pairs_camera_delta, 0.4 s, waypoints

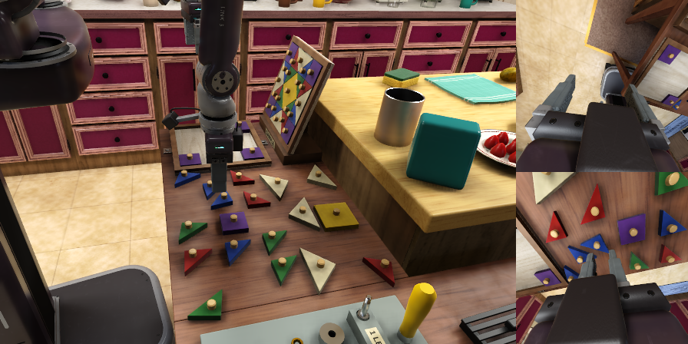R -81 19 755, -5 83 56, 15 56 -82, 26. L -189 -382 1108, -4 83 56, 42 52 -75, 94. Base. Camera 502, 5 -83 -55

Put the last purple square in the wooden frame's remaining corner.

R: position x=+35 y=+45 z=-45 rotation rx=-0.3 ry=-1.1 rz=-0.9 | L: position x=+0 y=+0 z=+0 | base forward=+0 left=+0 turn_left=+0.0
